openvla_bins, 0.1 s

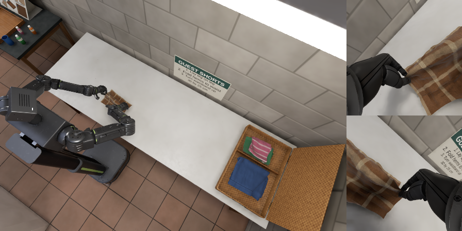R -418 -62 1623, -5 31 95, 61 -74 28, 0, tips 12 35 105, 14 45 106, 5 38 53, -8 36 47, -18 35 43. L -595 -194 1664, 1 35 94, -61 74 -27, 0, tips 13 -30 105, 14 -43 105, 6 -38 53, -8 -36 47, -18 -35 42. Base. Camera 1583, 3 -34 -94

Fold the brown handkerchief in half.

130 122 121 129 127 127 0 128 128 128 128 128 128 128 128 128 128 128 128 128 128 128 130 124 121 130 130 127 0 128 128 128 128 128 128 128 128 128 128 128 128 128 128 128 128 128 128
